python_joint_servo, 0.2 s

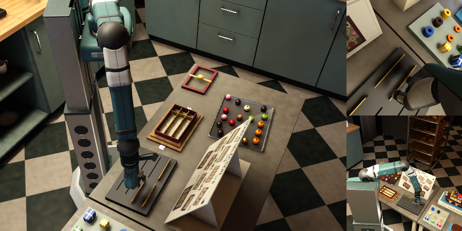R joints 80 71 89 20 39, 173 -459 64, 30 52 -80, -39 -69 -60, 0, tips 31 46 122, 20 38 69, 5 48 120. Torso joints 860. Base. Camera 228 -1265 1231, 6 70 -71, 100 -6 2
arm.servo_j([1.398, 1.236, 1.559, 0.347, 0.689])
arm.gripper.move(0.000)
arm.move_thumb(0.031, 0.046, 0.122)
arm.move_index(0.020, 0.038, 0.069)
arm.move_middle(0.005, 0.048, 0.120)
torso.move(0.860)
base.move(0.000, 0.000, 0.000)

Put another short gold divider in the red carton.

arm.servo_j([1.421, 1.255, 1.504, 0.381, 0.702])
arm.move_thumb(0.031, 0.047, 0.121)
arm.move_index(0.020, 0.037, 0.069)
